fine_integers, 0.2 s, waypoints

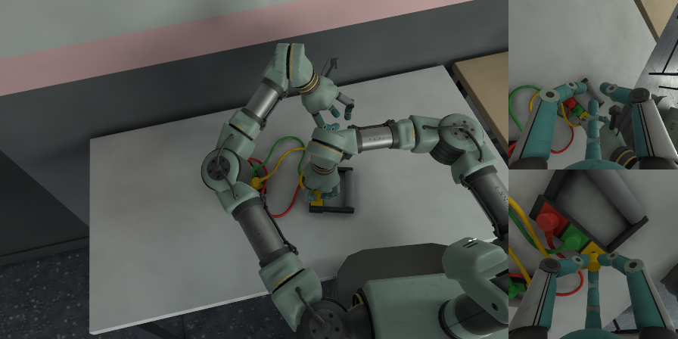R 417 152 65, 0 1 -100, -100 -3 0, 14, tips 0 -14 145, 13 8 145, -14 8 146. L 556 85 212, -8 -55 -83, -20 -81 55, 25, tips 0 20 146, 17 -10 146, -18 -10 146. Base. Camera -56 301 1044, 50 2 -86, -8 -99 -7
41698,15183,6532,-22540,21819,161,1438,0,-1427,14457,1281,809,14484,-1390,823,14571,55571,8494,21238,25381,-2869,-316,2471,0,2015,14646,1742,-1033,14648,-1793,-1027,14631,0,0,0

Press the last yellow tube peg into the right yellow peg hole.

41698,15183,5332,-22548,21807,152,3009,0,1539,12382,-2287,-1250,11185,2438,-1452,10870,55538,8492,21287,25393,-2869,-312,2489,0,2026,14646,1822,-1025,14642,-1805,-1031,14627,-1,0,0
